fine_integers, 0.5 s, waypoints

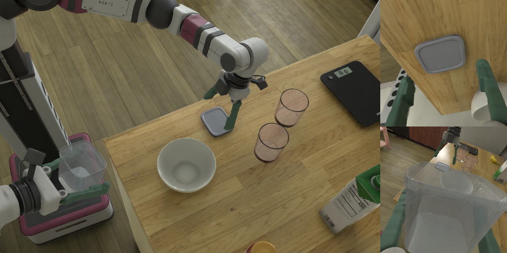R 469 195 191, -27 87 -41, 95 30 1, 89. L 348 568 62, 2 -29 -96, 100 9 0, 100. Camera 836 235 888, -48 24 -84, 38 92 5
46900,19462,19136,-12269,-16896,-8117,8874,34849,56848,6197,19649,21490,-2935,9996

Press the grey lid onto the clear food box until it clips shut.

46898,19455,19145,-12270,-16897,-8122,6600,34910,56427,3322,19646,21490,-2936,9996
